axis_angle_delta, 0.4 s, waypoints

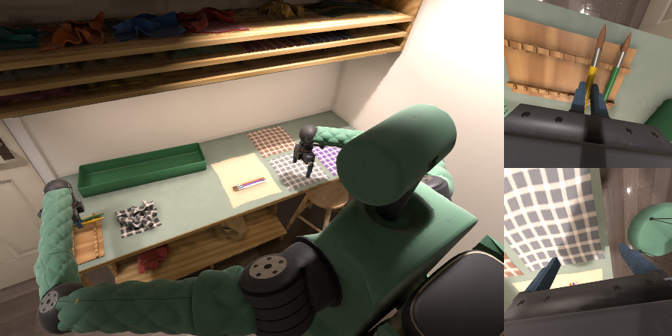R 647 -362 109, 0 0 -100, -100 9 0, 110. L 878 650 50, 0 0 -100, 100 -9 0, 11. Base. Camera -77 426 1045, 61 -41 -68, -52 -85 4

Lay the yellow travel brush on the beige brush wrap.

right position: 0.0 0.0 0.0; rotation: 1.00 -0.02 0.00 0.1
left position: -0.8 -4.2 3.7; rotation: -0.83 0.42 -0.38 0.1; gripper: 0.8
base: 0.0 0.0 0.0
